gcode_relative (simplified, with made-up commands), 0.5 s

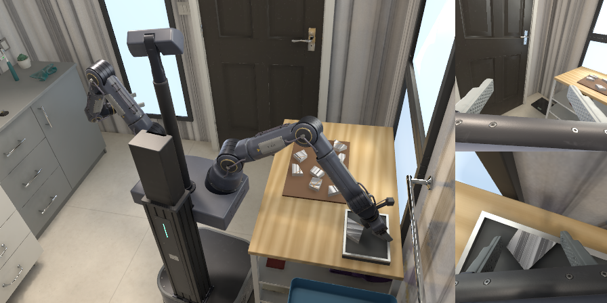R 92 -810 811, 30 -45 -84, -83 -56 1, 85. L 274 413 1075, 83 -56 -7, -56 -83 2, 110. Base. Camera -982 -775 2060, 67 38 -64, 42 -90 -10

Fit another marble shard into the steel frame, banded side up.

T1 G91 G1 X18.3 Y25.5 Z36.1 A0.5 B-0.1 C0.0 S51.8
